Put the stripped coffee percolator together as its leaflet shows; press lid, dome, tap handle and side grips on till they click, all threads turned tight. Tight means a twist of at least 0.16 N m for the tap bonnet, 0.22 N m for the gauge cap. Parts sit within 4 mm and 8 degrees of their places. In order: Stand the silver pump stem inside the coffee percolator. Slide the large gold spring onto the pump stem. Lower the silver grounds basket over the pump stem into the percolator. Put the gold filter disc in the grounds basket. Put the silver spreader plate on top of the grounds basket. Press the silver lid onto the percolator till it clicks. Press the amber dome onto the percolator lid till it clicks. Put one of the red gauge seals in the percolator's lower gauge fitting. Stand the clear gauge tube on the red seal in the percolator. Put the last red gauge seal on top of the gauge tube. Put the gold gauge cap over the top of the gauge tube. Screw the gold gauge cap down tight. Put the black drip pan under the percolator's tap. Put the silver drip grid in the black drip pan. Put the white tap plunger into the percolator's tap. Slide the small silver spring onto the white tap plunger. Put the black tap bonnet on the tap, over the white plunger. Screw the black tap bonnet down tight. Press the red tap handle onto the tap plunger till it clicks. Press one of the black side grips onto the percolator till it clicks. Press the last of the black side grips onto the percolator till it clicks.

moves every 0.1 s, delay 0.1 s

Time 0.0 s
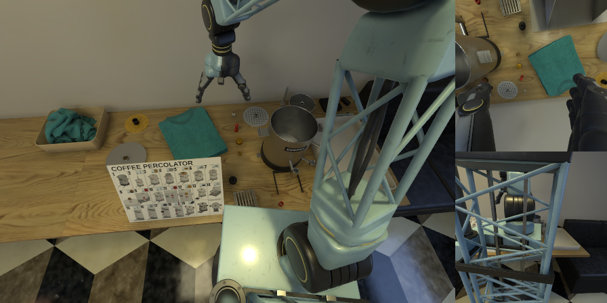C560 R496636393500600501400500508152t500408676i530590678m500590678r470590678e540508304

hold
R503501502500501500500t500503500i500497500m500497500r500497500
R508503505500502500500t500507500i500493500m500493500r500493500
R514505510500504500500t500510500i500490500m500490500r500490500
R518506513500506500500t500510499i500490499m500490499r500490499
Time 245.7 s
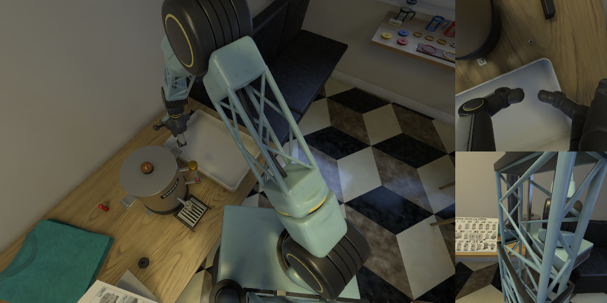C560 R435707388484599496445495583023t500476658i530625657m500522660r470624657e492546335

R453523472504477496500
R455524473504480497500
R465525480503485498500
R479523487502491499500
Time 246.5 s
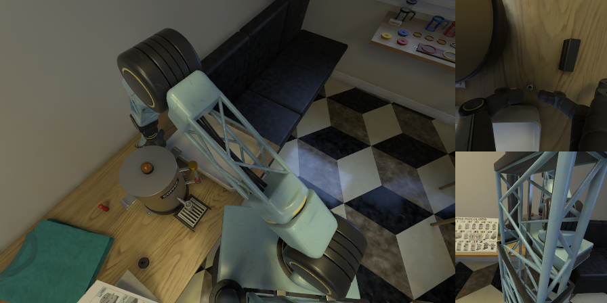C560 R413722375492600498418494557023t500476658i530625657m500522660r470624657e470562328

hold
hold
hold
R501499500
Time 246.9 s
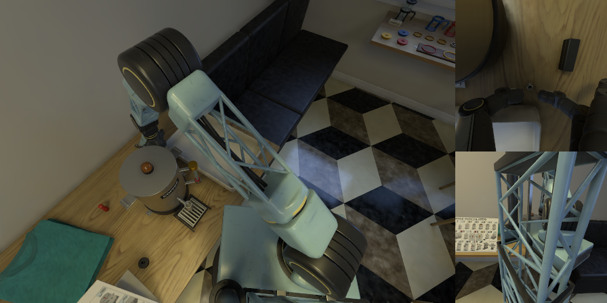C560 R413722375491600498418494557023t500476658i530625657m500522660r470624657e470562329

hold
hold
hold
R500509499
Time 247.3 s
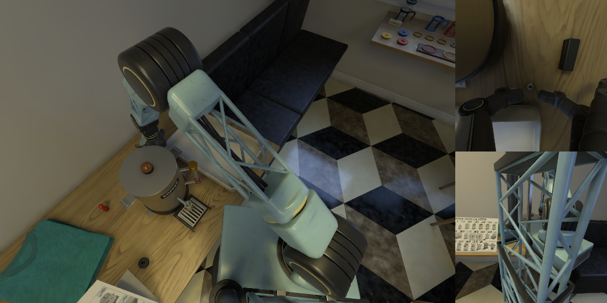C560 R413722375491600498418494557023t500476658i530625657m500522660r470624657e471561329

R500518498t500503500m500498500
R500522499t500501499m500499499
R500518500t500503498i500497502m500496498r500496504
R501511499t500502500i500500499m500497500r500501500
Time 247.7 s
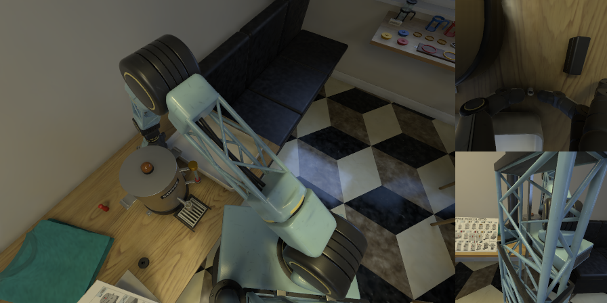C560 R413728374491600498418494557021t500477658i530625657m500521660r470624657e469565330

Rt500501500i500500499m500498500r500499501
Rt500501500i500495504m500498499r500497502
R500501500t500501500i500495504m500498499r500495505
Ri500495504m500498499r500495504
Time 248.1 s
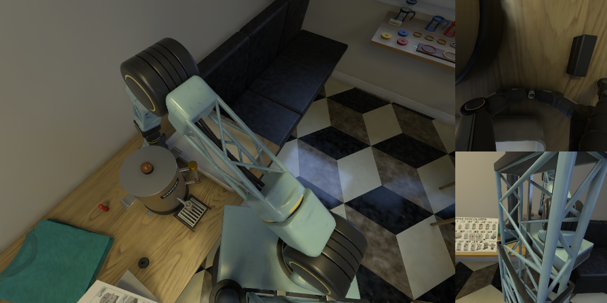C560 R413730374491600498418494557016t500479657i530621659m500518659r470619662e468567331

Rt500501500i500494505m500498500r500497502
Rt500502500i500494504r500496503
Ri500494504m500498500r500495504
Ri500493505r500494504
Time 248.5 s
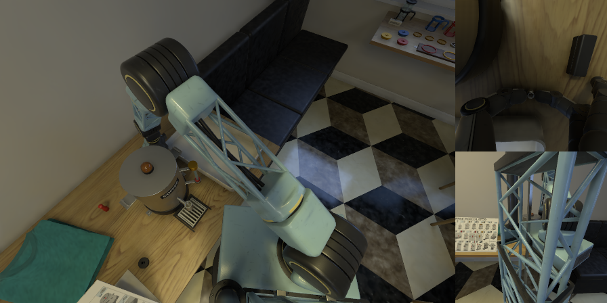C560 R413730374491600498418494557013t500480657i530615664m500516659r470616664e468567331

Rt500502500i500496503r500497502
Ri500496503m500498500r500499501
Ri500496503r500496503
Rr500496503
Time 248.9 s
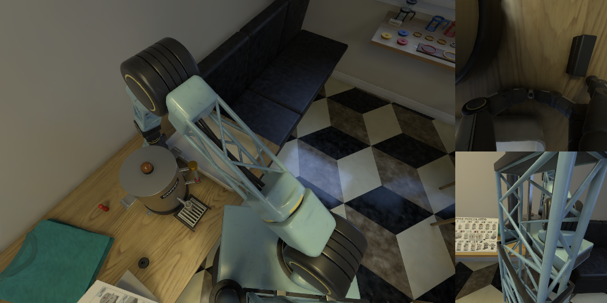C560 R413730374491600498418494557010t500481657i530609669m500515659r470615665e468567331

Rt500502500m500498499r500499501
Rr500499501
Ri500497501
R500499500m500497499r500499500
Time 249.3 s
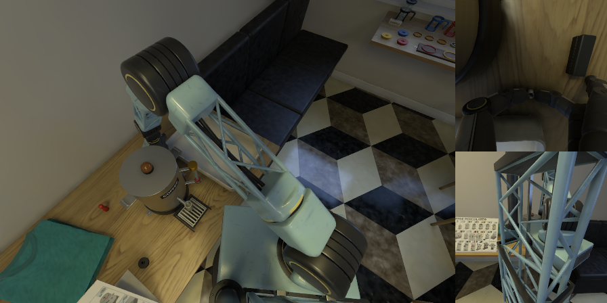C560 R413730374491600498418493557010t500482657i530608670m500515659r470614666e469567331

R500487500
R500473501499502500500
R498456508500507500500i500501500m500498500r500504497
R497446516500514499500i500503499
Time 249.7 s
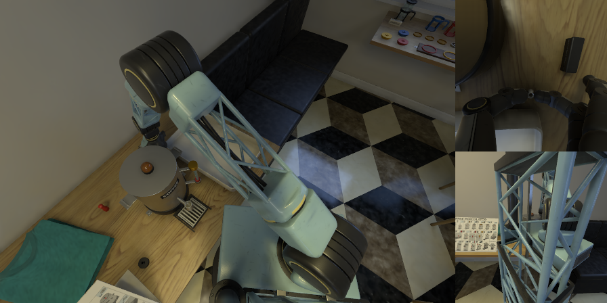C560 R413723375490600498419493559009t500482657i530605671m500515659r470608670e470563330

R494442521500519499500i500504498m500498499r500507495
R494442522500523499500r500506495
R497443519500525499500e501477475
R499443515500527499500
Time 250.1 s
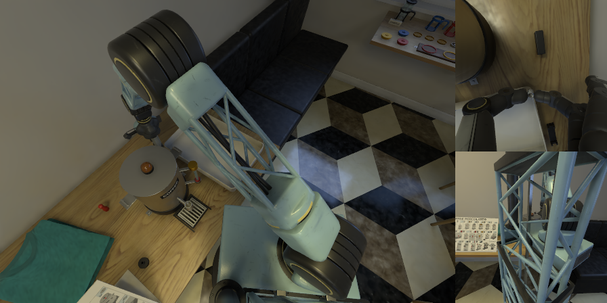C560 R411703382491600500435494576009t500482657i530609669m500515659r470612667e473552322

R502444509501527499500t500502500m500497499r500504497
R506444505501528499500i500499501
R510444498500527499500i500498502r500504497
R514444492500526499500i500497502m500496498
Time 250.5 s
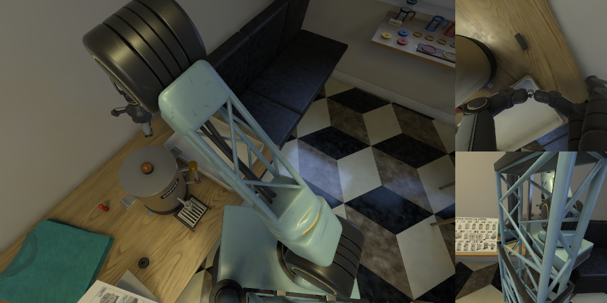C560 R412677387493600504474494596009t500482658i530609669m500515660r470612668e475542311

R517443488500524499500t500502499r500502498
R518445486500521499500i500499500
R516453488500515499500i500499500e515478472
R512465491500510499500
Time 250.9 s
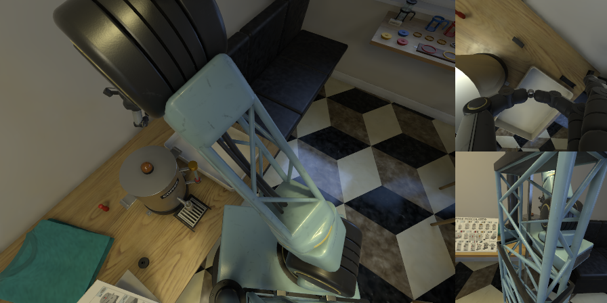C560 R418657383494600506503494600009t500482658i530606671m500515659r470610669e482529298

R507481495
hold
R501501500499500499500m500497499
Ri500502499r500507495
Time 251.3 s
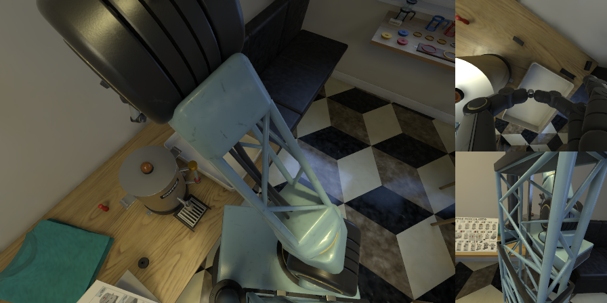C560 R422647380495600507512494599009t500482658i530605671m500515659r470608670e485525293

R500500500500500499500i500503498
Ri500504498r500507495
hold
hold
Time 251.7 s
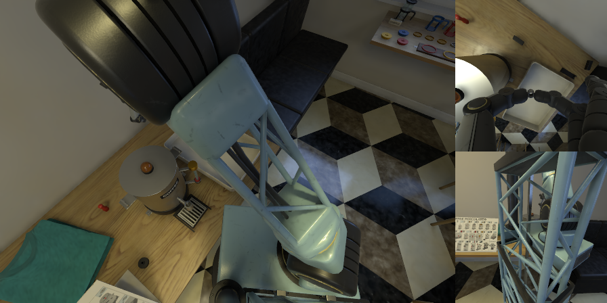C560 R422647380496600507512494599009t500482658i530609669m500515660r470613667e485525293

B496500498
B489500494
B479500490
B471500486
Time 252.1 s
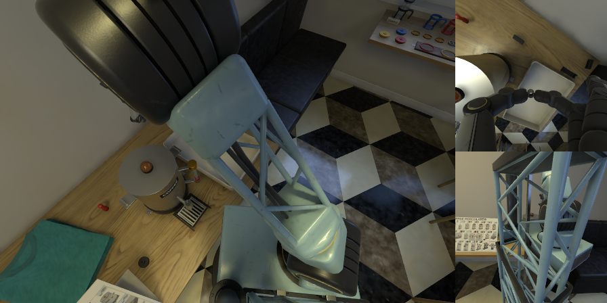C560 R422648380496600506512494599009t500482658i530610668m500515660r470615665e485525293

B463501483
B456501478
B449501476
B442501473
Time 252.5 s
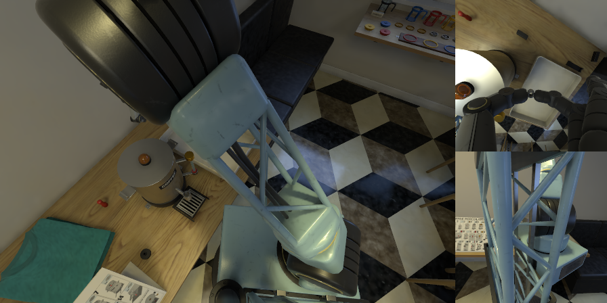C560 R422648380496600506512494599009t500482658i530610668m500515660r470615665e484525294

R501500499 B437502469
B432502466
B429502465
B426502465
